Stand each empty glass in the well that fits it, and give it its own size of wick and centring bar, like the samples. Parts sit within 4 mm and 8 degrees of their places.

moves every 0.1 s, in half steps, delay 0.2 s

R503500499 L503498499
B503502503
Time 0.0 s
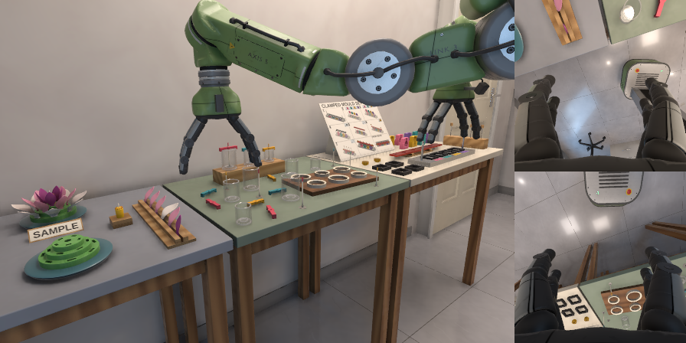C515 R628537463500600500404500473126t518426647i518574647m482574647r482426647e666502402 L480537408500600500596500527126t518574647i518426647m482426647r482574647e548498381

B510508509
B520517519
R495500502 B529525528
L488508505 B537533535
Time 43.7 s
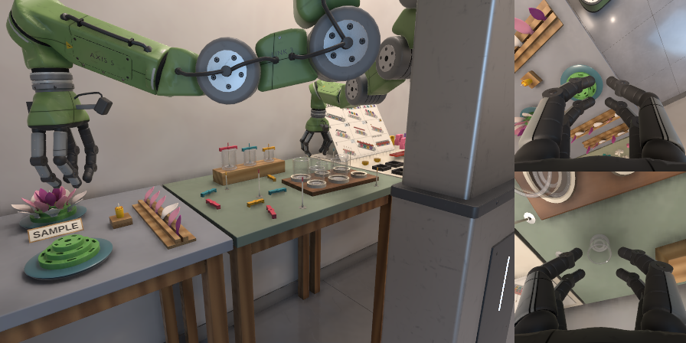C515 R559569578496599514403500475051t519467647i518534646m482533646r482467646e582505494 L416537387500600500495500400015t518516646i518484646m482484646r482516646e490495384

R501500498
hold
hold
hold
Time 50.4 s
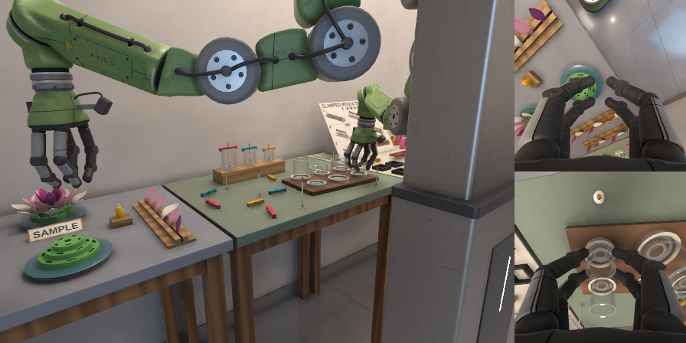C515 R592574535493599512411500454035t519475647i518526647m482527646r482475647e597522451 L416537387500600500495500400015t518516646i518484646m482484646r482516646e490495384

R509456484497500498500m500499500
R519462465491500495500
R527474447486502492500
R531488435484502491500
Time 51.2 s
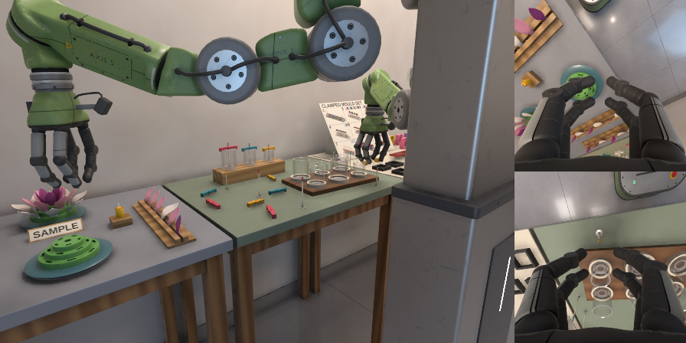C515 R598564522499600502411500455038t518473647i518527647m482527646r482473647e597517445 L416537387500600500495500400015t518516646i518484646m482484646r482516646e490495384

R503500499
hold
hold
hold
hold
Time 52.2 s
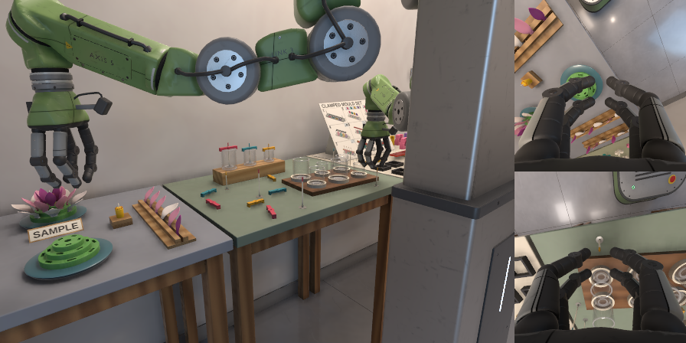C515 R600570520500600499410500455023t518481647i518520647m482521646r482480647e597518445 L416537387500600500495500400015t518516646i518484646m482484646r482516646e490495384

R501502498t500503501i500498501
Rt500498501i500502501m500503501r500498501
Rt500504499i500493498m500494499r500506498
Rt500503500i500498500m500499500r500502500
Rt500504501i500497501m500497501r500503501
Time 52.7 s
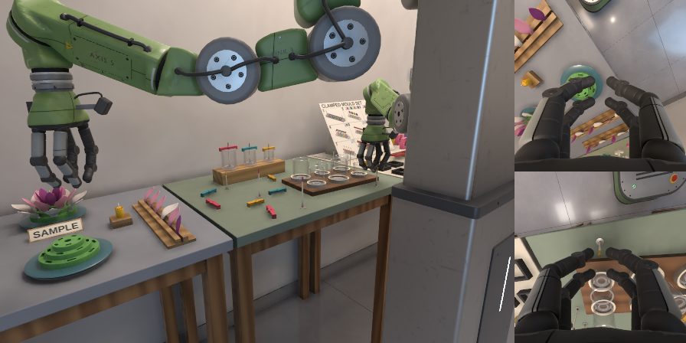C515 R600572520500600499410500455016t518484646i518516646m482517646r482484646e597520444 L416537387500600500495500400015t518516646i518484646m482484646r482516646e490495384

Rt500503501i500498501m500498501r500502501
Rt500505500i500496500m500497500r500504500
Rt500506500i500495500m500495500r500505500
Rt500505500i500495500r500504500
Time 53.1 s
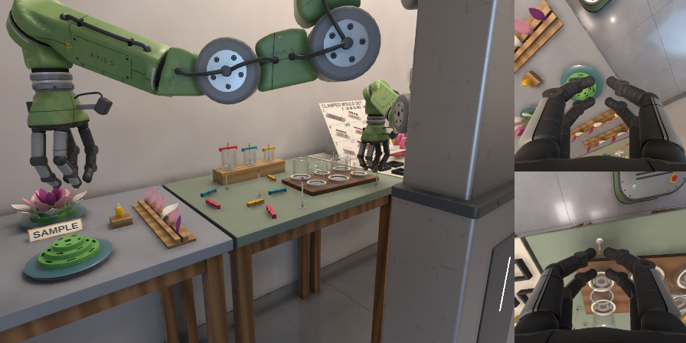C515 R600572520500600499410500455009t518488647i518512647m482515646r482487646e597520444 L416537387500600500495500400015t518516646i518484646m482484646r482516646e490495384

Rt500505500i500495500m500496500r500504500
Rt500500499i500500499m500495500r500505500
Ri500500499
Rm500495500
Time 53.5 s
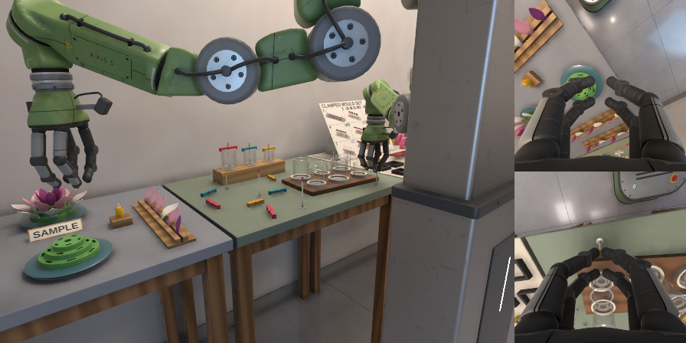C515 R600572520500600499410500455001t518492648i518509647m482510646r482492646e597520444 L416537387500600500495500400015t518516646i518484646m482484646r482516646e490495384

Rt500505499i500495499m500498499r500502499
Rm500498498r500502498
hold
Rt500503499i500495498
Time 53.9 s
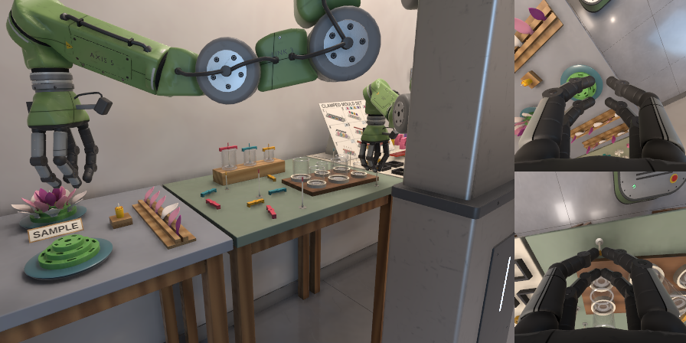C515 R600572520500600499410500455001t518492647i518509647m482507647r482494647e597520444 L416537387500600500495500400015t518516646i518484646m482484646r482516646e490495384

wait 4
R503502499
hold
hold
hold
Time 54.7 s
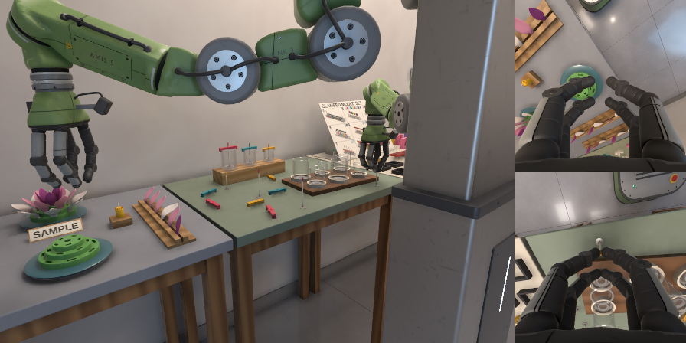C515 R600572520500600499410500455000t518493647i518509647m482508646r482494646e597520444 L416537387500600500495500400015t518516646i518484646m482484646r482516646e490495384

R500478500500504500500
R501452503500510500500
R498428512499520502500
R492420523498530503500
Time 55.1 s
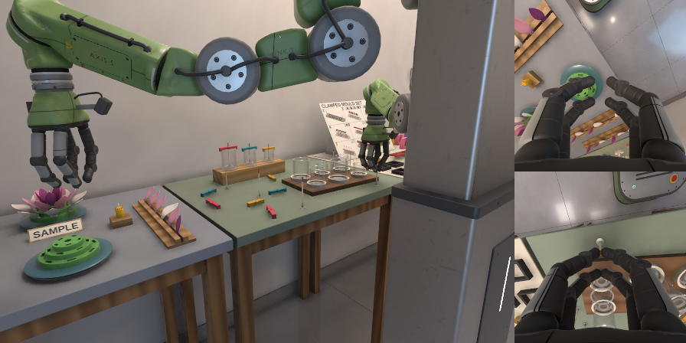C515 R600571520500600499410500456000t518493647i518509647m482508646r482494646e597519445 L416537387500600500495500400015t518516646i518484646m482484646r482516646e490495384

R483428543498534503500
R476448560498532503500
R472468567498530503500e496472573
R474486563498526503500e494478565
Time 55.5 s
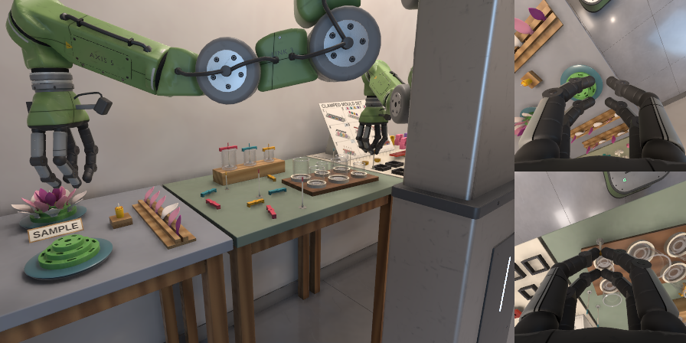C515 R598556526498600499403498474000t518493647i518509647m482508646r482494646e597514452 L416537387500600500495500400015t518516646i518484646m482484646r482516646e490495384

R482504545499518502500e495492543
R491520525502510501500
R497540510502504501500
R499556502
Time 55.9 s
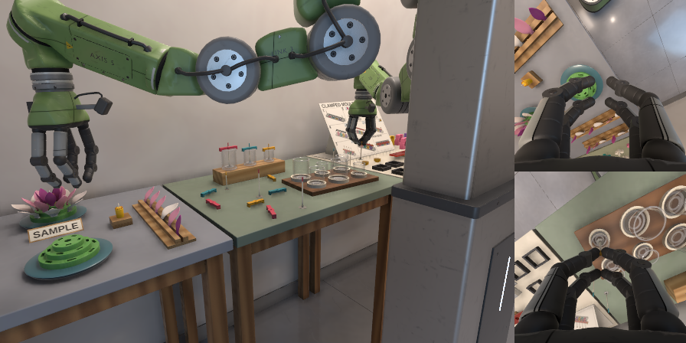C515 R592552538496600497400496493000t518493647i518509647m482508646r482494646e596509465 L416537387500600500495500400015t518516646i518484646m482484646r482516646e490495384

R501554498
R501540498
R501520498
hold
